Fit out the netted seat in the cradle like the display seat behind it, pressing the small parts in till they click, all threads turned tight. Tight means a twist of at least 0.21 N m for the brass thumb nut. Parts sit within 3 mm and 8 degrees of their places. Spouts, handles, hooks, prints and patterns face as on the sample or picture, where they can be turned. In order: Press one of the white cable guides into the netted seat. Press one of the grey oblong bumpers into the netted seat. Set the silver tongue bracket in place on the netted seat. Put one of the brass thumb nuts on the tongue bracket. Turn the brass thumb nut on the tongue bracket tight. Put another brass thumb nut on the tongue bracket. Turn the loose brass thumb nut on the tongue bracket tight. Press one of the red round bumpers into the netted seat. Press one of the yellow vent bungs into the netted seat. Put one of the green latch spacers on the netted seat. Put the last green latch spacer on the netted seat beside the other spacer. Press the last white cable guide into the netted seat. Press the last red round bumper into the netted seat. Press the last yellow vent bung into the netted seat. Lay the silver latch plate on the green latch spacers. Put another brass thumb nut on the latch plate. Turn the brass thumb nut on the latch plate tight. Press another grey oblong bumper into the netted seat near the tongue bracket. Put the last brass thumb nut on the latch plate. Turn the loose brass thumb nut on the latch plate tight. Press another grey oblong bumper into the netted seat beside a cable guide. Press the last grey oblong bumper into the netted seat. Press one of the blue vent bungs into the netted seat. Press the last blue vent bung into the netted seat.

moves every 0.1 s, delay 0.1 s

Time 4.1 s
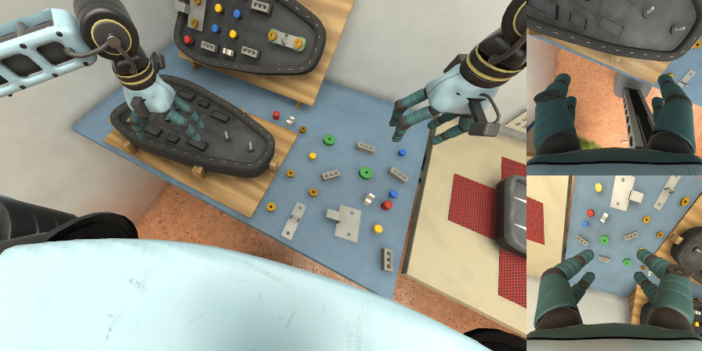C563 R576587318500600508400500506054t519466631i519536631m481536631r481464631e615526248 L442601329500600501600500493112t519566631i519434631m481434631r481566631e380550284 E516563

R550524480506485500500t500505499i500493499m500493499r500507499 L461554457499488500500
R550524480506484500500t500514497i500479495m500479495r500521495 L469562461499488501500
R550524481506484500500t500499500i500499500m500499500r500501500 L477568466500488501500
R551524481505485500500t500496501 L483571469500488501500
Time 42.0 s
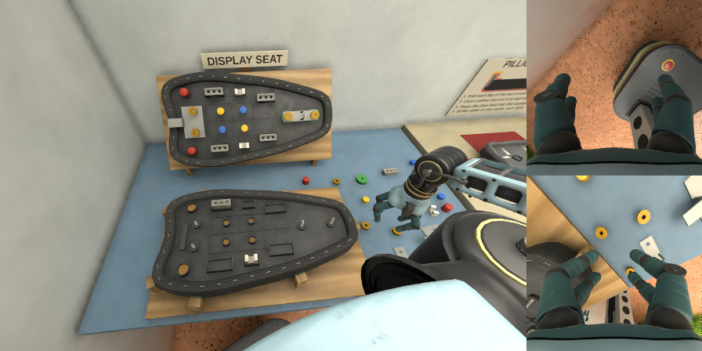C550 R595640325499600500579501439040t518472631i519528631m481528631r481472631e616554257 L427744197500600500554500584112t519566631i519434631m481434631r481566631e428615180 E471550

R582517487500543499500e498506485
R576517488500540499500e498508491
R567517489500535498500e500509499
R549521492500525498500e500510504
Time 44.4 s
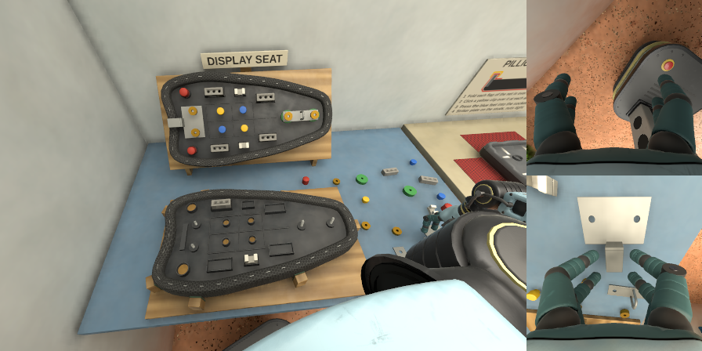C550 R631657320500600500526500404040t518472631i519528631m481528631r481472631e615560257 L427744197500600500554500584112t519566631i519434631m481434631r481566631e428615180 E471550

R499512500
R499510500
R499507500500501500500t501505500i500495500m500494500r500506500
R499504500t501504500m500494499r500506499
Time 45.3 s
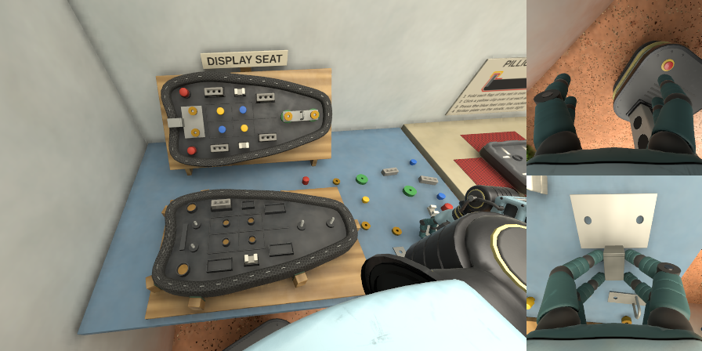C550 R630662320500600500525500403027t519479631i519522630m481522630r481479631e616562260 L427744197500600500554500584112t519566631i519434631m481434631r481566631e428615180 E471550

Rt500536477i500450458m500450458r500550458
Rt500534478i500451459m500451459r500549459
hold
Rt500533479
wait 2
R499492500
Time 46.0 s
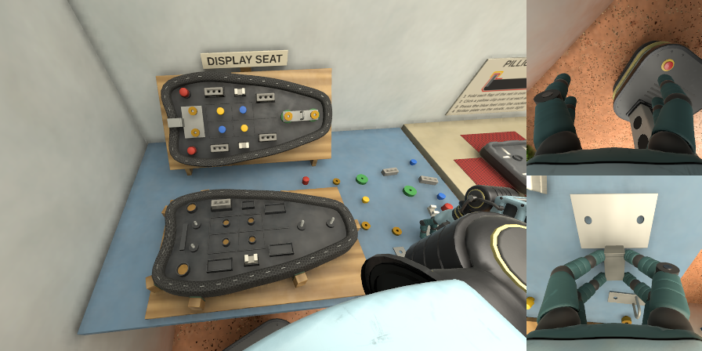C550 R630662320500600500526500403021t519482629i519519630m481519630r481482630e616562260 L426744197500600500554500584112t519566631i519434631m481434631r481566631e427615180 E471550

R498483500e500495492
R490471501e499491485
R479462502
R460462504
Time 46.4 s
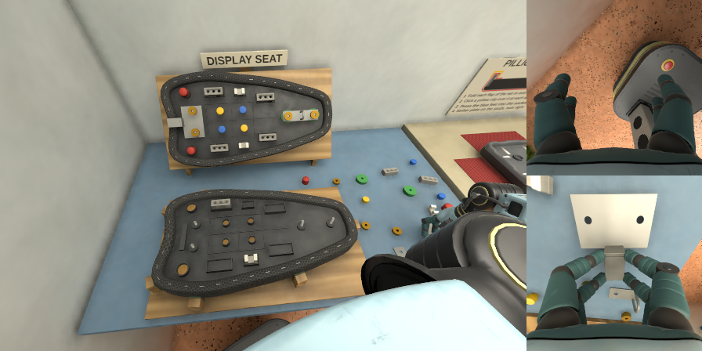C550 R629656320500600500525500403021t519482629i519519630m481519630r481482630e615559256 L426744197500600500554500584112t519566631i519434631m481434631r481566631e427615180 E471550

R443465507500501500500e500486493
R430470509500502500500e501489499
R424473509e501494506
R422474509500502500500e502497513
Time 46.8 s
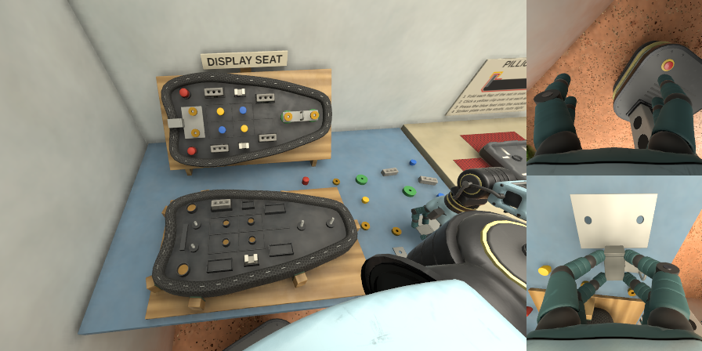C550 R614647323500600500525500403021t519482629i519519630m481519630r481482630e615556255 L426745197500600500554500584112t519566631i519434631m481434631r481566631e428615180 E471550

R421474509500502500500e502501520
R421475509e502503527
R421475509500502501500e501504536
R420476507500502501500e499505544
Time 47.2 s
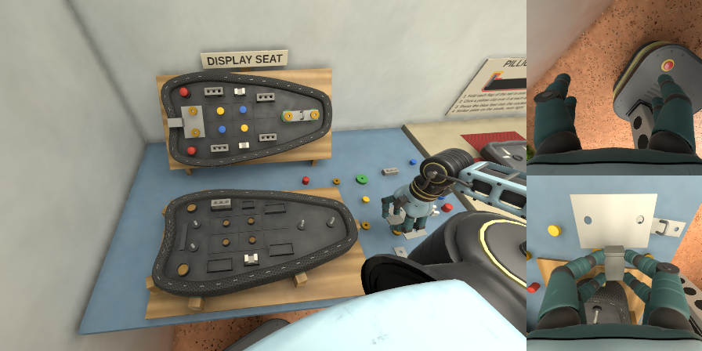C550 R586637326501600500522500403021t519482629i519519630m481519630r481482630e616555263 L427744197500600500554500584112t519566631i519434631m481434631r481566631e428615180 E471550

R420477506500502501500e496506552
R419479505500502500500e492505561
R419480503500502500500e485503569
R418483502500502500500e477501575
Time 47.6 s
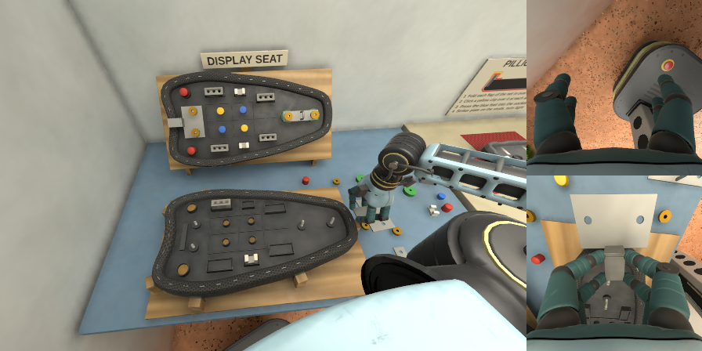C550 R564631328500600500520500402021t519482629i519519630m481519630r481482630e615557275 L427744197500600500554500584112t519566631i519434631m481434631r481566631e428615180 E471550

R418487500500502501500
R417492498500502501500
R417495496
R417497495500502501500
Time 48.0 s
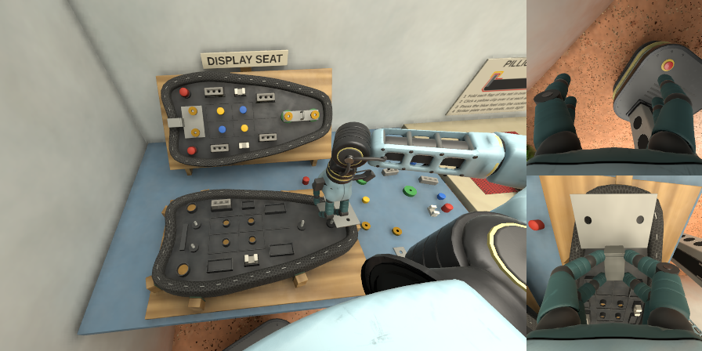C550 R538627329500600500518500402021t519482629i519519630m481519630r481482630e607557300 L427744197500600500554500584112t519566631i519434631m481434631r481566631e428615180 E471550

R417499494e429494566
R416499493500502501500
R416499493500502500500
R417499491500502500500
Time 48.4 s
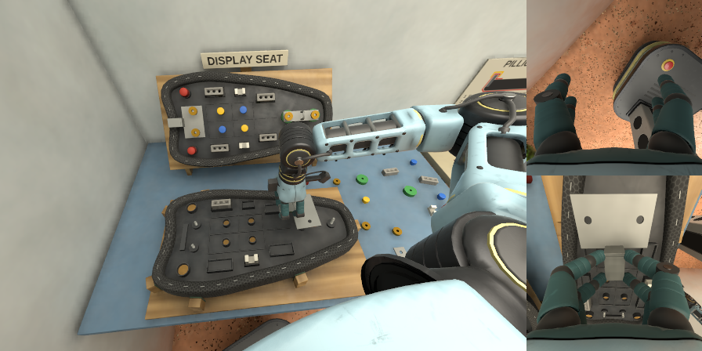C550 R508626327500600500516500401021t519482629i519519630m481519630r481482630e579555326 L427744197500600500554500584112t519566631i519434631m481434631r481566631e428615180 E471550

R417500489500502501500
R418500487500502501500
R418499486501502501500e416503508
R418499486501502501500e416503500
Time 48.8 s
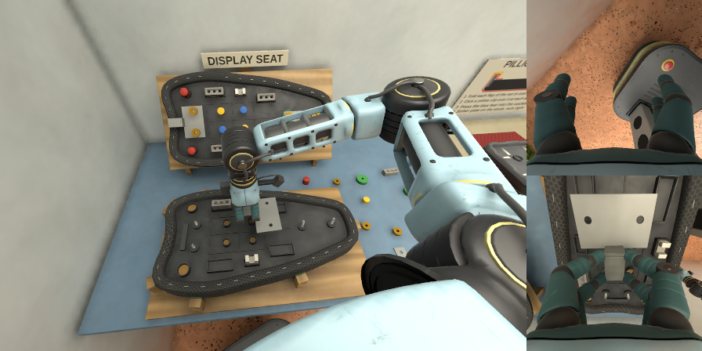C550 R481627324501600500513499401021t519482629i519519630m481519630r481482630e552556333 L427744197500600500554500584112t519566631i519434631m481434631r481566631e428615180 E471550

R418499486501502501500e418503492
R418500486500502501500e420505484
R420500486500502501500
R428500487
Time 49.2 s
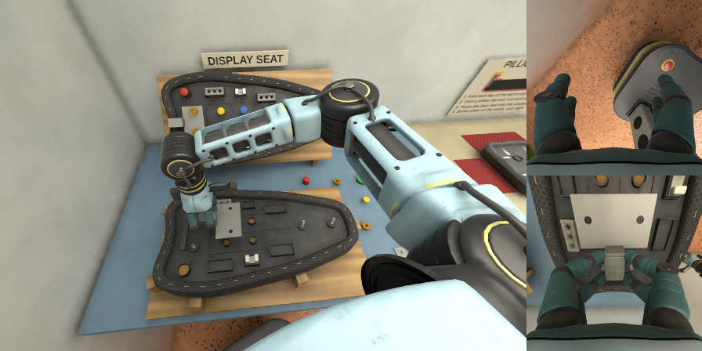C550 R455627320501600500511500401021t519482629i519519630m481519630r481482630e526558330 L427745197500600500554500584112t519566631i519434631m481434631r481566631e429615180 E471550

R440502488501502502500
R459510492
R476518495
R490520499
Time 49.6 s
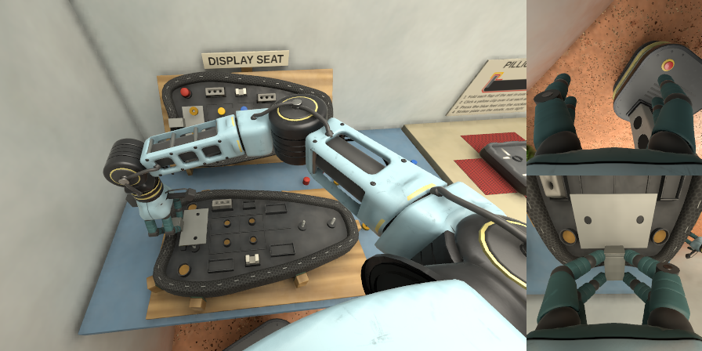C550 R437629317501600500509500400021t519482629i519519630m481519630r481482630e511561322 L427745197500600500554500584112t519566631i519434631m481434631r481566631e429615180 E471550

R497517500
R500510500
R500505500500500500500
hold
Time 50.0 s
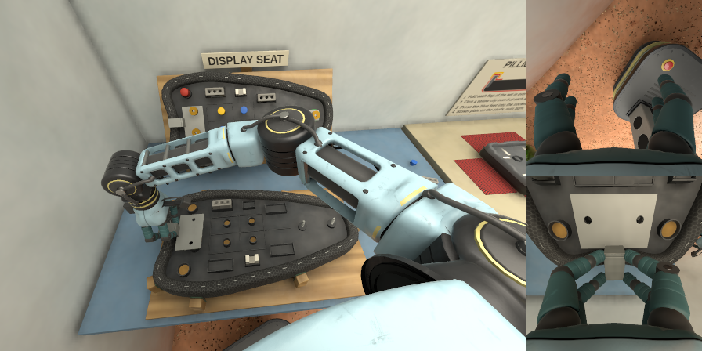C550 R435634317500600500509500400021t519482629i519519630m481519630r481482630e510563321 L427745197500600500554500584112t519566631i519434631m481434631r481566631e429615180 E471550

hold
hold
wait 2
R502498499
R504498499
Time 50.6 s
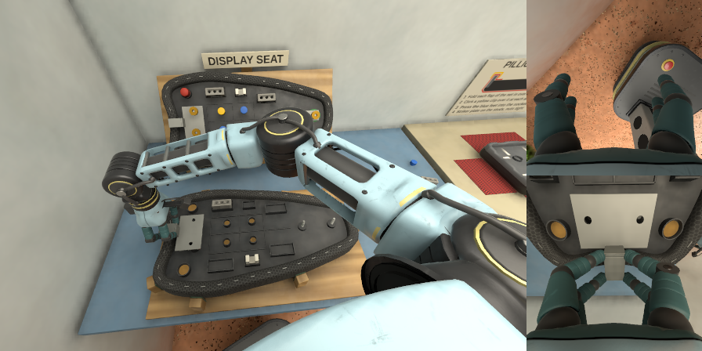C550 R434635317500600500509500400021t519482629i519519630m481519630r481482630e509563321 L427745197500600500554500584112t519566631i519434631m481434631r481566631e429615180 E471550

hold
hold
hold
hold
R502499500
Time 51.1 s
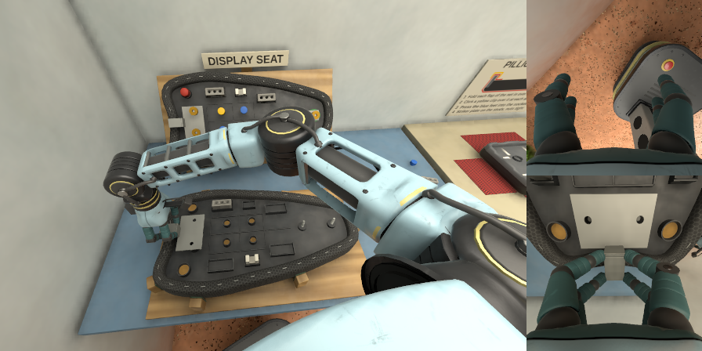C550 R435635317500600500509500400021t519482629i519519630m481519630r481482630e510563321 L427745197500600500554500584112t519566631i519434631m481434631r481566631e429615180 E471550

R503500500
R503502500499500499500t500533480i500451458m500451458r500548460
R503504500
R502505499
R502505499500500500500
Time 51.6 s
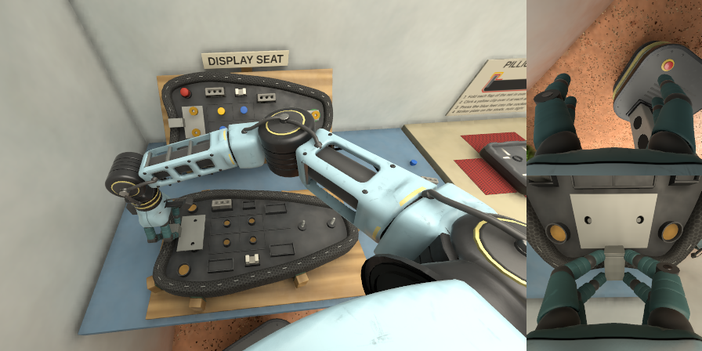C550 R436636317500600499509499400021t519482629i519519630m481519630r481482630e510564321 L427745197500600500554500584112t519566631i519434631m481434631r481566631e429615180 E471550

R502505499
R502505499
R502505500
R502505500
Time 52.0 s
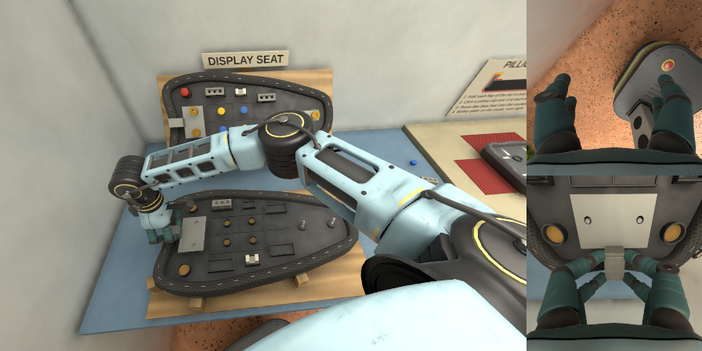C550 R436638317500600499509499400021t519482629i519519630m481519630r481482630e510565321 L427745197500600500554500584112t519566631i519434631m481434631r481566631e429615180 E471550

R502505500
R502505499
R502505499
hold
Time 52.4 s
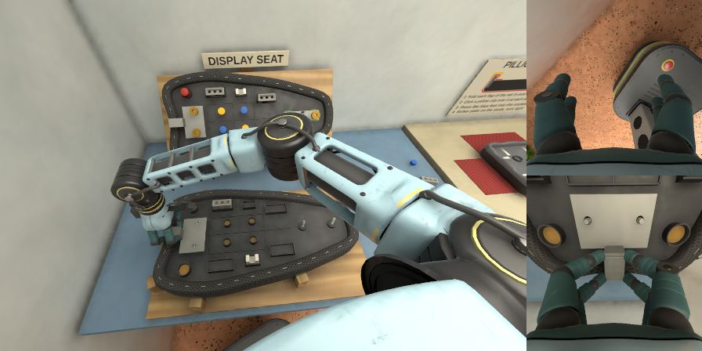C550 R436640317500600499509499400021t519482629i519519630m481519630r481482630e510566321 L427745197500600500554500584112t519566631i519434631m481434631r481566631e429615180 E471550

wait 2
R502500500500500500500t500521490i500465480m500465480r500534481
Rt500504499i500493498m500493498r500506498
Rt500498500i500502500m500502500r500498500
Rt500497500i500503500m500503500r500497500
hold
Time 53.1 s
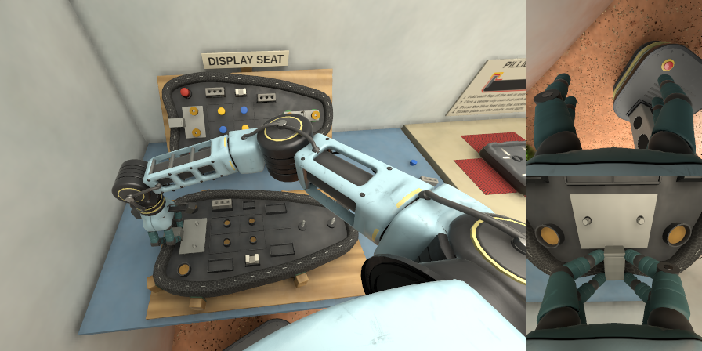C550 R436641317500600499509499400025t519480629i519521630m481521630r481480630e510566321 L427745197500600500554500584112t519566631i519434631m481434631r481566631e429615180 E471550

hold
R501497500t500496500i500504500m500504500r500496500
R501490500t500495501i500505500m500505500r500495500
R505482500500499500500t500495502i500504501m500504501r500495501
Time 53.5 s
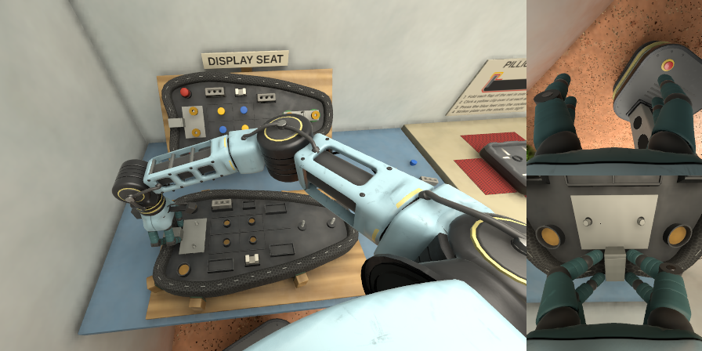C550 R436640317500600499509499400033t519476629i519525630m481525630r481476630e510566321 L427745197500600500554500584112t519566631i519434631m481434631r481566631e429615180 E471550

R514476501500495500500r500496501
R529476503500490501500t500498501
R549483506500481501500i500501500m500501500
R566491508500474501500
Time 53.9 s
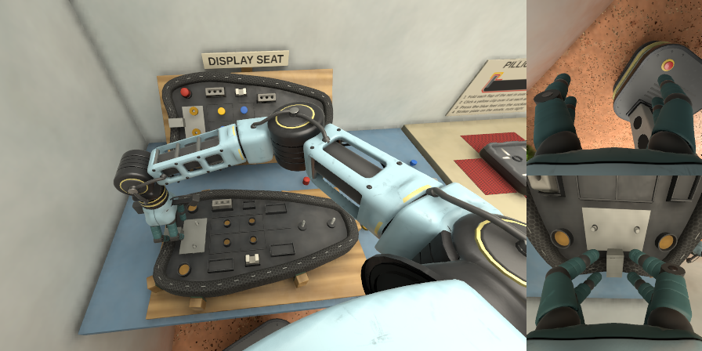C550 R443633318499600500519500402039t519472631i519527631m481527631r481473631e518562326 L427745197500600500554500584112t519566631i519434631m481434631r481566631e429615180 E471550

R578496509499468500500
R583499509499466500500
R585499509499465500500
R585500509499464500500
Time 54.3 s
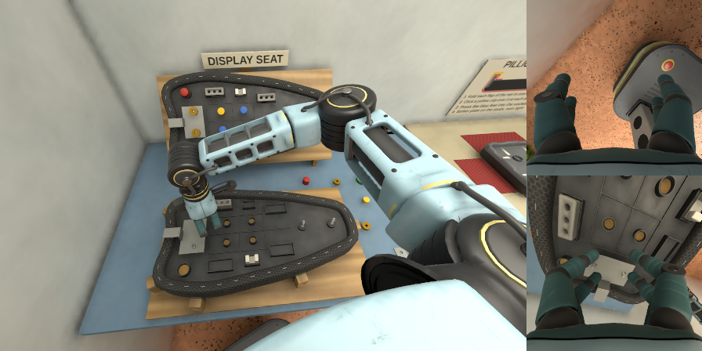C550 R468632321498600499553500415040t519472631i519528631m481528631r481472631e542559333 L427745197500600500554500584112t519566631i519434631m481434631r481566631e428615180 E471550

R585500509499464500500
R585500509499464500500e583491487
R586500508499464500500
R585500507498464500500
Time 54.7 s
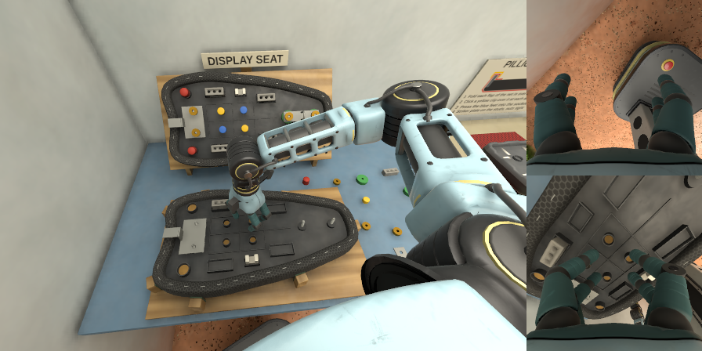C550 R492632324498600498579501438040t519472631i519528631m481528631r481472631e563557332 L427744197500600500554500584112t519566631i519434631m481434631r481566631e428615180 E471550

R585500505498464499500
R585500504499464499500
R585500503499464499500
R584500503499464499500
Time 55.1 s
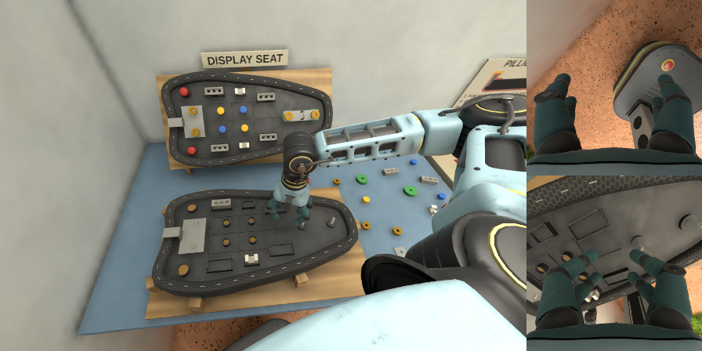C550 R522632327498600496598501479040t519472631i519528631m481528631r481472631e595556314 L427744197500600500554500584112t519566631i519434631m481434631r481566631e428615180 E471550

R585500502499464499500
R585501502499464499500
R585503502499464499500e534502427
R585506502499464498500e525503431
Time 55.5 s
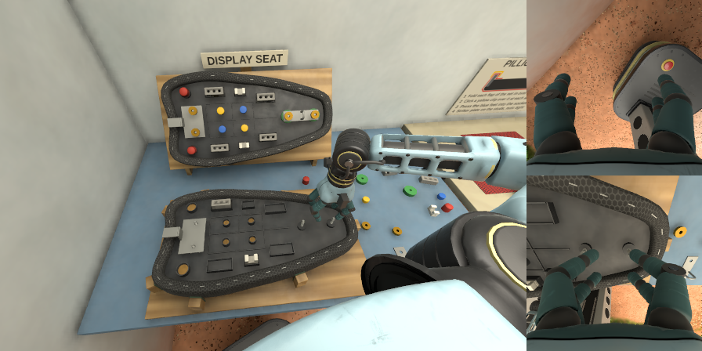C550 R549632328500600495598501519040t519472631i519528631m481528631r481472631e611557291 L427744197500600500554500584112t519566631i519434631m481434631r481566631e428615180 E471550

R584510501499465498500
R584515500499465498500
R583519499499464498500e506495456
R583521499499464498500e503494465
